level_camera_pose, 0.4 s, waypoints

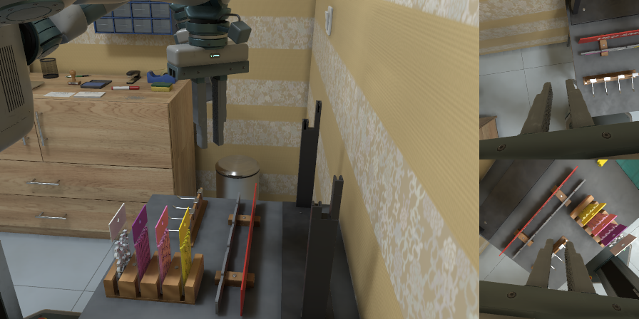R -51 274 670, 0 100 -1, -87 -1 -49, 20. L -68 276 969, 25 97 -3, -11 -1 -99, 24. Base. Camera 540, 0 42 91, 100 -1 0
R487569418500600499413499451020 L483569492525597497489499401024 B500500500

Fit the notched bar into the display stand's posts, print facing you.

R494595423500600500400500504020 L480571495525597497489500401024
